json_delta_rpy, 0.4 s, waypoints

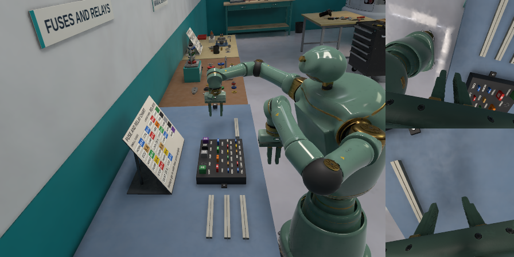R 500 -400 95, 0 1 -100, 98 -19 0, 48. L 369 150 152, 1 -1 -100, 99 -17 1, 15. Base. Camera 678 962 765, -3 -88 -48, -99 8 -8

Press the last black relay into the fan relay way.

{"right": {"position": {"x": -15.3, "y": -146.7, "z": -2.4}, "rotation": {"roll": -0.6, "pitch": 0.1, "yaw": -1.1}}, "left": {"position": {"x": -0.1, "y": 0.1, "z": 0.0}}}
